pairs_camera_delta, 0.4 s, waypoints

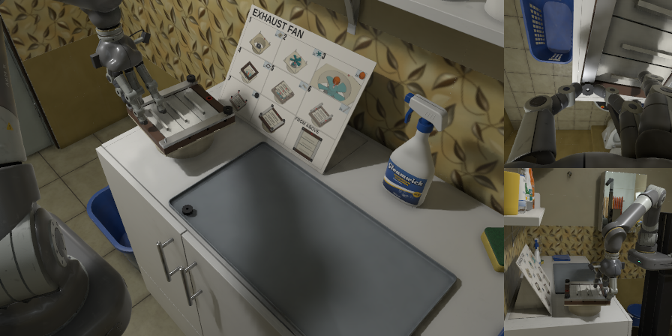R -320 -182 1153, 7 74 67, 71 44 -55, 18, tips 0 -22 175, 30 95 176, 0 19 177, -30 98 175. Camera 809, -2 -70 -71

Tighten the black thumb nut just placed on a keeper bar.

position x=+0 y=+0 z=+0 rotation rx=+0.0 ry=+2.2 rz=+2.3 grip=-15 thumb thumb_x=+0 thumb_y=+21 thumb_z=-9 middle middle_x=+0 middle_y=-35 middle_z=-17 ring ring_x=+0 ring_y=-3 ring_z=+1
